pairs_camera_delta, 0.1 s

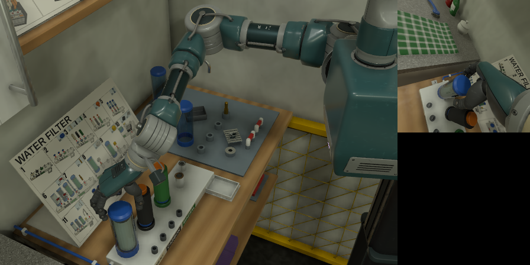R -184 184 1004, 2 77 64, -96 19 -19, 68, tips 15 5 124, 23 88 125, 6 88 125, -10 40 65, -21 39 59. Base. Camera 962, -2 -77 -64

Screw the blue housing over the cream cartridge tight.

position x=-2 y=-1 z=+0 rotation rx=-0.9 ry=-16.1 rz=-13.4 grip=+1 thumb thumb_x=+0 thumb_y=+0 thumb_z=+0 middle middle_x=+0 middle_y=+0 middle_z=+0 ring ring_x=+0 ring_y=+0 ring_z=+1 little little_x=+0 little_y=+0 little_z=+0 | base forward=+0 left=+0 turn_left=+0.0
